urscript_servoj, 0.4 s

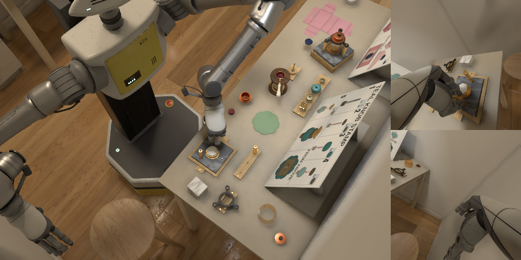R joints -29 78 62 130 90 -87 24, 385 -554 243, 0 0 -100, 100 0 0, 104, tips 9 -10 133, 25 112 135, 7 113 135, -11 113 131. L joints 112 47 -106 129 -126 47 -90, 456 19 69, 0 0 -100, -81 58 0, 8, tips 16 -37 134, 25 -61 135, 7 -61 135, -11 -46 60. Torso joints 606. Base. Camera 888 -371 1301, -36 26 -89, 71 70 -8
servoj([-0.5093, 1.3577, 1.0758, 2.2771, 1.5629, -1.5261, 0.4191]) # right
rq_move(0) # right
set_thumb([0.009, -0.010, 0.133]) # right
set_index([0.025, 0.112, 0.135]) # right
set_middle([0.007, 0.113, 0.135]) # right
set_ring([-0.011, 0.113, 0.131]) # right
servoj([1.9576, 0.8160, -1.8564, 2.2550, -2.1931, 0.8184, -1.5735]) # left
rq_move(236) # left
set_thumb([0.016, -0.037, 0.134]) # left
set_index([0.025, -0.061, 0.135]) # left
set_middle([0.007, -0.061, 0.135]) # left
set_ring([-0.011, -0.046, 0.060]) # left
set_torso([0.606])
set_base([0.000, 0.000, 0.0000])

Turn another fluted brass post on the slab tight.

servoj([-0.5100, 1.3564, 1.0749, 2.2777, 1.5617, -1.5254, 0.4185]) # right
servoj([1.9309, 0.6025, -1.7422, 2.1914, -2.0048, 1.3779, -0.9269]) # left
rq_move(194) # left
set_thumb([0.016, -0.030, 0.134]) # left
set_index([0.025, -0.071, 0.135]) # left
set_middle([0.007, -0.070, 0.135]) # left
set_ring([-0.011, -0.045, 0.068]) # left
